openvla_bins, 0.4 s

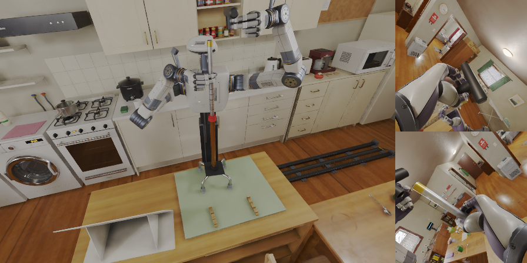R 69 -231 740, 99 -2 -10, -7 60 -80, 0, tips 18 44 123, 22 55 122, 5 54 119, -9 37 76, -22 39 59. L 124 -381 624, -99 15 6, -4 -56 83, 23, tips 15 -27 124, 24 -65 125, 6 -65 125, -10 -43 56, -22 -42 51. Base. Camera 927, -8 -80 -59

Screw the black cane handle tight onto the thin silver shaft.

128 128 128 128 128 128 0 128 128 128 128 128 128 128 128 128 127 128 128 128 128 128 77 131 128 133 116 135 22 128 128 128 128 128 128 128 128 128 128 128 128 128 128 128 128 128 128
